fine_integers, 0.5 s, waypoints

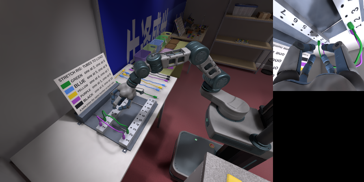R 695 300 964, 40 37 -84, -4 92 39, 34, tips 0 -27 157, 26 0 157, 0 26 158, -26 0 157. Base. Camera 384 711 1515, 31 -69 -66, -91 -42 1
69542,30041,96403,670,26696,5484,3401,0,-2660,15729,2604,0,15728,0,2641,15763,-2634,0,15725,0,0,0

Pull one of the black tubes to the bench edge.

61510,25790,102262,-89,26186,6249,3383,0,-2681,15711,2672,0,15779,0,2603,15767,-2622,0,15729,3,2,1
